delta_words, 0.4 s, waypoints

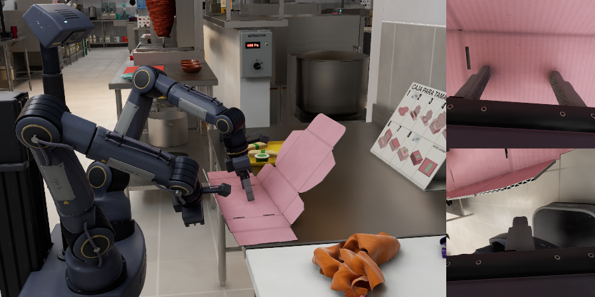R -76 538 1183, 10 75 65, 9 64 -76, 0. L 63 549 1400, 22 97 2, 11 0 -99, 90. Base. Camera 1366, -1 28 96, 100 2 0

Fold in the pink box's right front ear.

R right 63 up 5 near 20 ccw 3 L left 2 down 8 away 2 tipleft 1 open 1 B500500500
